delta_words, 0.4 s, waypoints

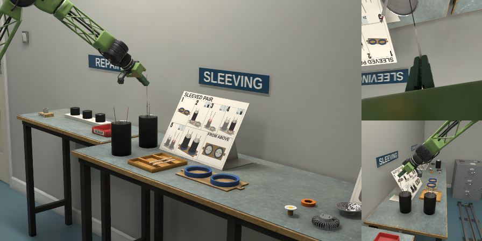R -153 339 2423, 57 69 45, -69 10 71, 4. Base. Camera 627, 0 21 98, 100 -1 0

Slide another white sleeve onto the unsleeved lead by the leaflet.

R right 1 down 11 near 1 tipaway 0 close 3 B500500500
